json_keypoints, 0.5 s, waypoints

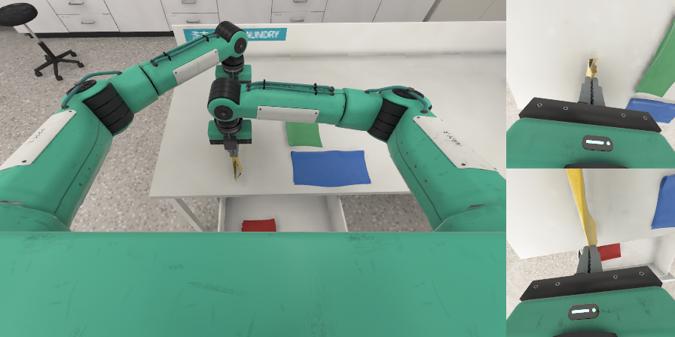R 484 59 958, 0 -1 -100, 2 -100 1, 2. L 714 62 958, -1 0 -100, 2 -100 0, 2. Base. Head 0 60. Camera 123 0 1493, 49 0 -87, 0 -100 0
{"right": {"points": [483.2, 60.3, 1078.4, 483.5, 70.4, 958.4, 484.0, 48.1, 958.6]}, "left": {"points": [714.4, 61.9, 1077.8, 713.9, 51.1, 957.7, 713.5, 73.5, 957.8]}, "base": [0.0, 0.0, 0.000], "head": [0.001, 1.049]}

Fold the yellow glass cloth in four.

{"right": {"points": [483.5, 59.7, 1085.6, 483.7, 68.6, 965.5, 484.1, 48.6, 965.7]}, "left": {"points": [714.9, 62.0, 1084.6, 714.2, 52.5, 964.6, 713.8, 72.5, 964.7]}, "head": [0.001, 1.046]}
